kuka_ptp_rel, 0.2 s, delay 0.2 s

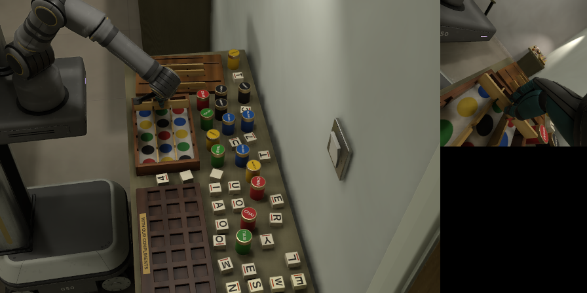R joints 47 28 18 105 29 71 -135, 400 -89 67, 4 7 -100, -1 100 7, 0, tips 13 33 105, 18 46 105, 3 45 105. Torso joints 489. Base. Camera 338 -1231 1139, 14 66 -74, 98 -18 3

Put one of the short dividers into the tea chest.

PTP_REL {A1 -0.03, A2 0.28, A3 -0.01, A4 0.00, A5 -0.03, A6 -0.26, A7 -0.11}
GRIP(0.6)
